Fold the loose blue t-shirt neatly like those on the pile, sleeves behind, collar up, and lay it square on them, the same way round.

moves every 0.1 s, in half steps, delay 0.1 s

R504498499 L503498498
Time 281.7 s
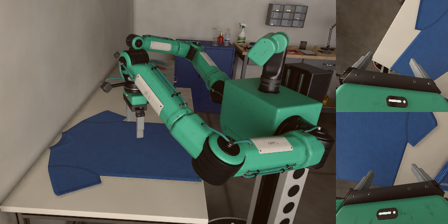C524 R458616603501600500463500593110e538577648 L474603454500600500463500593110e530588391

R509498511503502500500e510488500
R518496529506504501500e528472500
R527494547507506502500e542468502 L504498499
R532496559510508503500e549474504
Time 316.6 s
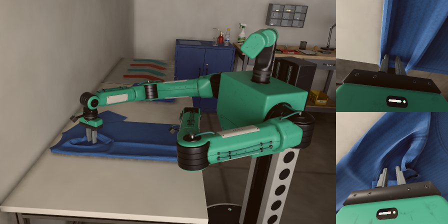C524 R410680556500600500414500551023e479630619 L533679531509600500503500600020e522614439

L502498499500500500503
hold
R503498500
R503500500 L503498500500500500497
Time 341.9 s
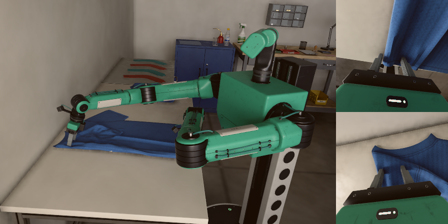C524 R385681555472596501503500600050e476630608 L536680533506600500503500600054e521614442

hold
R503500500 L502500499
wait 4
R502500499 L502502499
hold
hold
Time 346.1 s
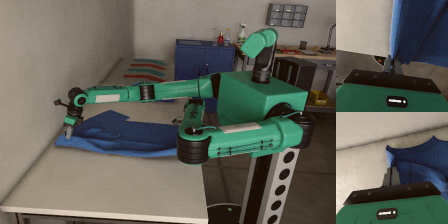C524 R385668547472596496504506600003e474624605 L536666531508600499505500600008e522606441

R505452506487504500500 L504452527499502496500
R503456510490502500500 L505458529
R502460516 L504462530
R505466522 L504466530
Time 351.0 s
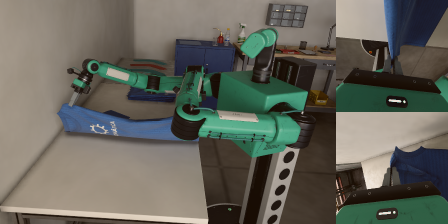C524 R384637565460582459505547588003e482623631 L538635554515598513506486599008e518597457

B498495500
B493485500
B488473501
B484463501
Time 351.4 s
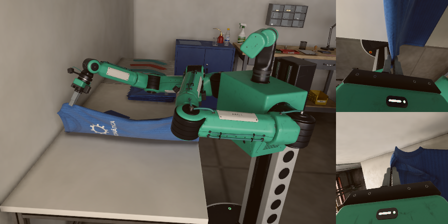C524 R384637568460582459505546588003e482623638 L538635558515598513506486599008e519597464

B480455501
B477449501
B475444501
B474442501
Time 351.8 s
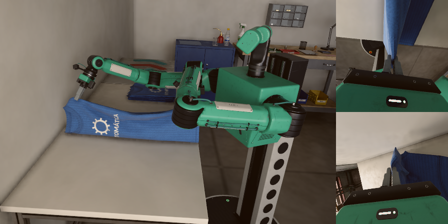C524 R385637591460582459505547588003e483623661 L539635581515598513506486599008e520597488

B474442501
B475446500
B478451500
B481458501
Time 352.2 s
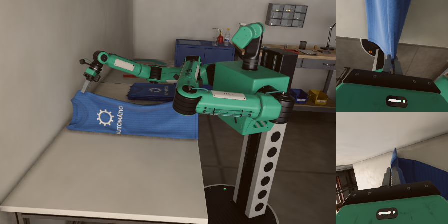C524 R387637618461582458505547588003e484623687 L541635609515598512506487599008e521597513

B485467501
B490478500
B495489500
hold
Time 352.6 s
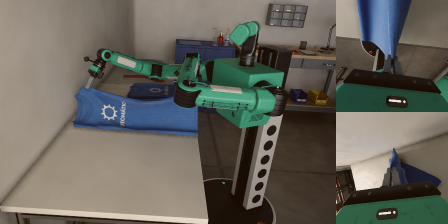C524 R387637632461582458505547588003e484623698 L541635622515598512506487599008e522597524

hold
hold
hold
hold
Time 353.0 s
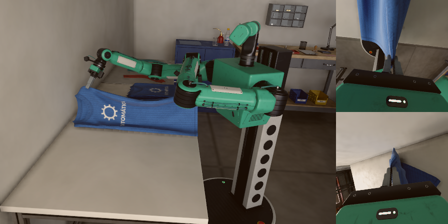C524 R387637631461582459504547588003e484623698 L541635622515598513505486599008e522597525

hold
hold
hold
hold
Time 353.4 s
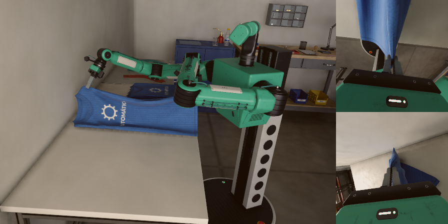C524 R387637631461582458504547588003e484623698 L541635622515598513505486599008e522597525

hold
hold
hold
hold
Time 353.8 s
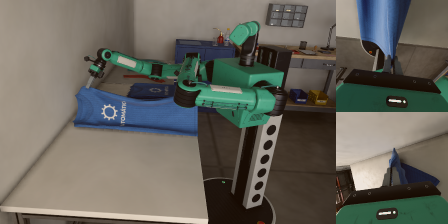C524 R387637631461582458504547588003e484623698 L541635622515598513505486599008e522597525

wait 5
L503498498
R503496498 L502498496 B499498500
R502496493 L502498493 B499497500
R504498492 L502498493 B499497500
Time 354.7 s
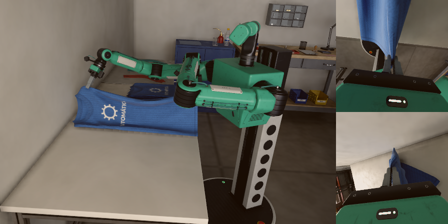C524 R387637631461582459504547588003e484623698 L541635622515598513505486599008e522597525

R503498490 L503498490 B498496500
R502496486 L504498486 B497495500
R503494488 L504498486 B497494500
R503496485 L503498485 B497493499
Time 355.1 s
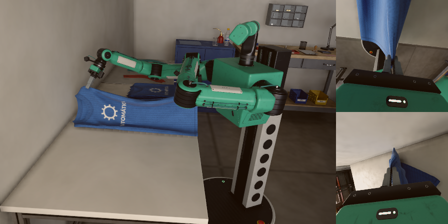C524 R387637631461582458504547588003e484623699 L541635622515598513505486599008e523597524

R502498480 L501500482 B497492500
R502498480 L502500480 B497491500
R503496478 L503498478 B496490500
R503496478 L503498478 B495490500
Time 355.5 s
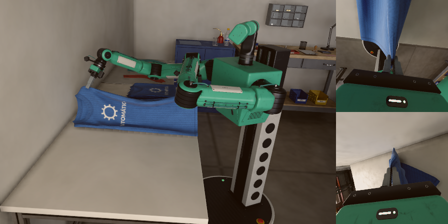C524 R387637631461582459505547588003e483623701 L541635622515598513505486599008e523597525

R504496476 L503498475 B495490500
R502496473 L504498473 B495489500
R500498472 L503498472 B495488500
R502498470 L500498472 B495487499
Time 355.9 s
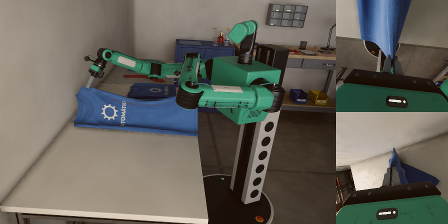C524 R387637631461582459504547588003e481623702 L541635622515598513505486599008e525598524

R503496472 L500498472 B494486499
R502496470 L502498470 B494486500
R502496468 L502498468 B494486500
R501496466 L501498466 B494486500
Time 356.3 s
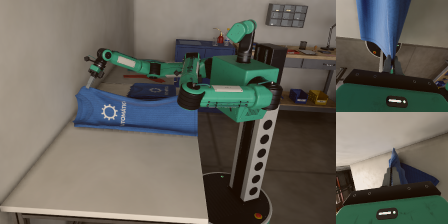C524 R387637632461582459505547588003e480623705 L541635622515598513506486599008e527599524

R501496466 L501500466 B493485500
R502496468 L502500468 B493485500
R504496466 L504498466 B493484500
R502496468 L503498465 B494484499
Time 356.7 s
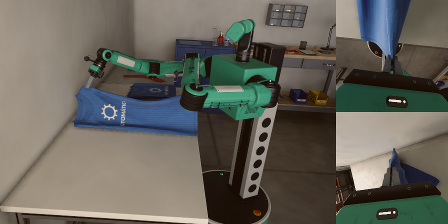C524 R387637631461582459505547588003e479623707 L541635622515598513506486599008e530600525

R503498465 L501498466 B494485500
R503498465 L501498466 B493485500
R503496462 L504498463 B493484500
R502494468e492490471 L504498466 B493484500
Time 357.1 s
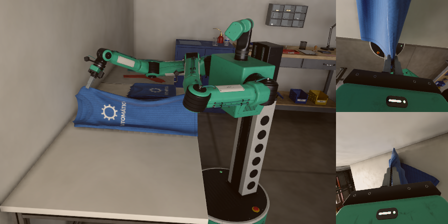C524 R387637631461582459505547588003e478622709 L541635622515598513506486599008e534601525

R501496469e492488471 L499498467 B493485499
R501498466 L501500466 B493485499
R503496465 L503500465 B494485500
R504496466 L502498468 B494485500
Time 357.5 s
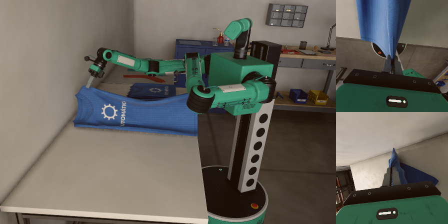C524 R387637632460582459505547588003e477620711 L541635622515598513506486599008e538603525

R501496469 L501498469 B494486500
R502498470 L502498470 B494487500
R503496469 L503498469 B494487500
R503496472 L503498472 B494487500
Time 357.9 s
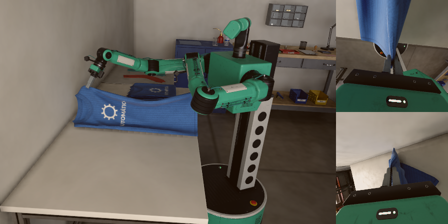C524 R387637632460582459505547588003e477620712 L541635622515598513506486599008e543604526

R503498475 L502498473 B495488500
R501498476 L501498476 B495488500
R502496473 L501500476 B495489500
R503496478 L503500478 B496490500
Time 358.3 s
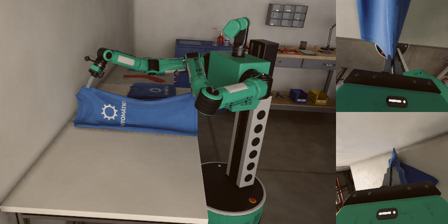C524 R387637632460582459505547588003e476619713 L541635622515598513506486599008e547604527

R502496480 L503498478 B496491499
R502498480 L502498480 B496491500
R503498485 L502498483 B497492500
R502496486 L502498486 B497493500
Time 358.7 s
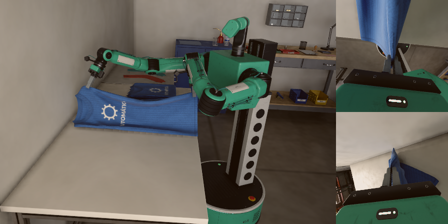C524 R387637632460582459505547588003e476618713 L541635622515598513506486599008e550605528

R502498486 L500498487 B497494500
R504496489 L504498489 B498495500
R504496492 L503498490 B498496500
R502498493 L502498493 B499497500
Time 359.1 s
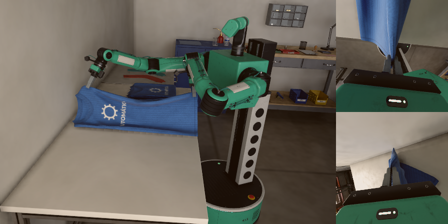C524 R387637632460582459505547588003e476618714 L541635622515598513506486599008e552605528

R502498496 L502498496 B499498500
R502496496
R503498498 L502500499
hold
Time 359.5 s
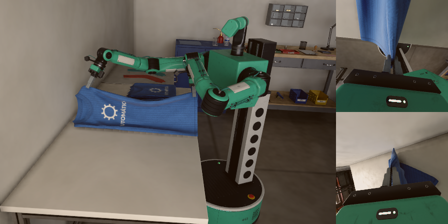C524 R387637632460582459505547588003e476618713 L541635622515598513506486599008e553606528

hold
L503498500
hold
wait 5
R504506502 L503508500493500501500
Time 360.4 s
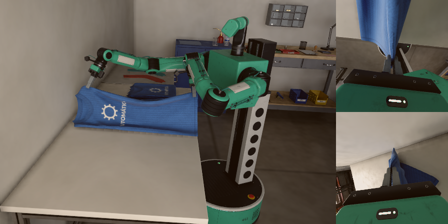C524 R387637632460582459505547588003e476618713 L541635622515598513506486599008e553606528

R504514502497500500500 L504516502486500501500
R502520503494500499500 L504520505483500501500e482472519
R502522506494500499500 L504524505480500501500e482454522
R503524507494500499500 L504526505476502502500e474460531
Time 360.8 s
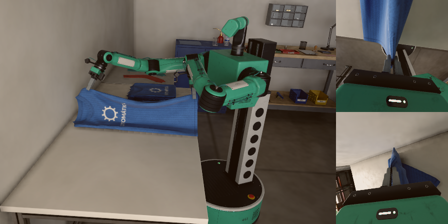C524 R387641632461581457505549587003e477621715 L541640623514599500506499600008e549600532

R503526507494500499500 L504528505474502503500e470462539
R503528507493500501500 L503530507476500502500e471458544
R506530508492500499500 L503530507476500502500e471460547
R504532512493500498500 L503532510477500503500e470466552
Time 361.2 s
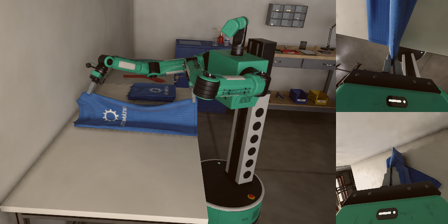C524 R388648634461579453505553584003e478627719 L542647624513597481507518598008e542591542

R504534515494500499500 L504534512478500502500e471466554
R505534516493498501500 L504536515480500501500e469478558
R505534519492498499500 L504534517481500502500
R505532522492498499500 L503532520481500502500
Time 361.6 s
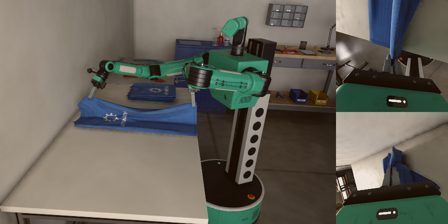C524 R388656638462577448505558582003e480633724 L542655627512593466506534594007e535586555

R505530522493498498500 L506530523486500501500
R502526529493500498500 L507528528488500502500
R505524532494498499500 L505526532491500502500
R506524533494498499500 L505524535493502501500e482494563
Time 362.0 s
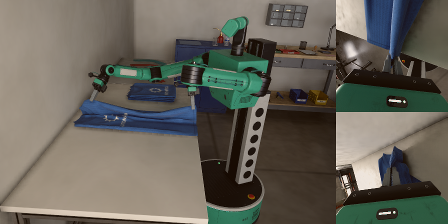C524 R389663644464575444505562579003e482638730 L542661633511589457506543590007e529588569

R505522535493498498500 L506524533493502501500e486478565
R506520533495498497500 L505522532493500501500e487492557
R505522532496498498500 L504522530496498501500e488508546
R504520527496498498500 L506522526496500501500
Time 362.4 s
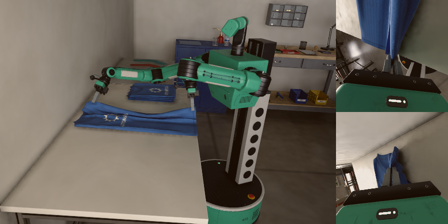C524 R389668652466573441505565576003e484642736 L543667641511587452506548588007e526586582

R506520526496498498500 L504522525
R504518525496498498500 L503520523498500501500
R505516522496498498500 L503518520
R505516516499498498500 L505516519500500500500
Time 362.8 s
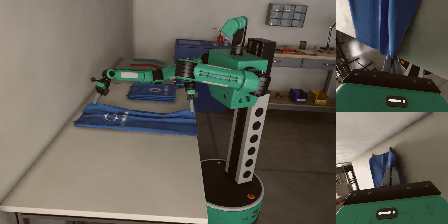C524 R390673658468571438505567574003e486645740 L543672646511586450506550587007e524589589

R504514515499498498500 L504516515
R504512512499498498500 L504514512
R503510510 L503512510
R504504505
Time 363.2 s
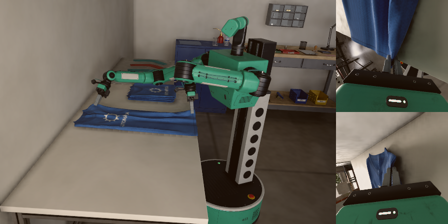C524 R390677660470571437505567574003e487646741 L544675649511586450506550587007e523592593

R503500500
hold
hold
hold
R502496506 L503500507
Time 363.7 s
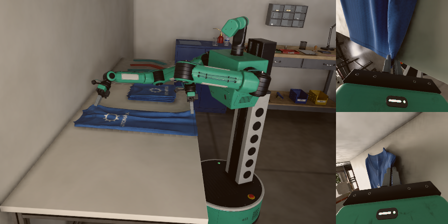C524 R390677661470571437505567574003e487646741 L544675649511586450506549587007e523592593

R503498513 L506502513
R504500517 L505502516503500500500
R504500515502498499514 L504502515507500499506
R502498506502498499510 L502500506510500500500
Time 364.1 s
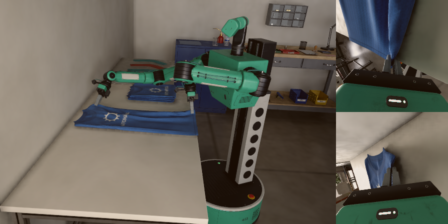C524 R391677664470572437505567574003e488647743 L544676652511587452506548587008e523593595

R503498500500500500516 L503498500510500500509
R504498502 L504498502510500500500
R503496507 L502498506510500500500
R504492515 L500494513512500498500
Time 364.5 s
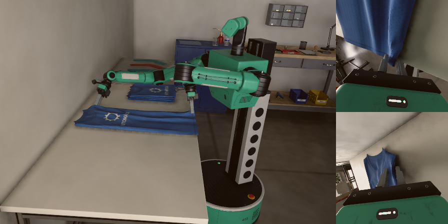C524 R391677664470572437505567574022e488647744 L544676653511590458506541591023e523594591

R506490521 L501490520512500498500
R508486529 L501484527510500500500
R512480534 L502480532510500500500
R512476537e505486532 L501474533511500501500
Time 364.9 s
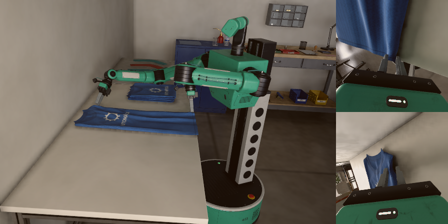C524 R392675670470572437505567574022e490646749 L544673658512593466506534594023e523594590

R513468533e508486532 L498466530511500501500
R512450528 L499450521510500500500
R512434518 L498432514510500500500
R509416505 L500416503510500500500
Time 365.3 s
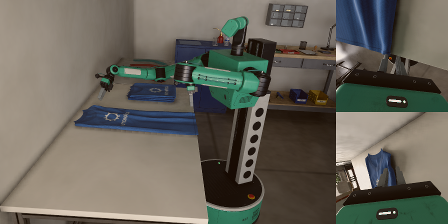C524 R394667677470572437505567574022e491642755 L543664664512596473506526596023e524591589

R509414498 L501414494509500498500
R505444496 L501444494506500498500
R503480498 L503480498
hold
